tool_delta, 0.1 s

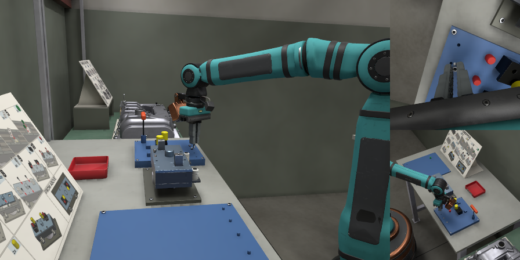R 7 286 1048, 0 100 -1, -70 -1 -72, 8. Camera 1241, 1 23 97, 100 -3 0

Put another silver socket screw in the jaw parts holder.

R492489507501499515492
